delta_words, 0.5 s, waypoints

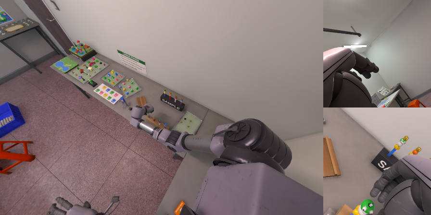R -120 823 428, 0 100 -1, 48 1 88, 27, tips 15 25 124, 22 68 126, 5 68 126, -11 40 66, -27 38 59. L -378 599 -125, -77 61 19, 58 79 -19, 96, tips 15 12 123, 26 -105 124, 5 -106 125, -16 -106 122, -40 -102 103. Base. Camera 983, 0 87 50, 100 0 0

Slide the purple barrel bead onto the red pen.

R right 73 up 42 near 52 ccw 7 close 6t500504499i500498500m500498500r500500500l500500500 L right 0 B500500500
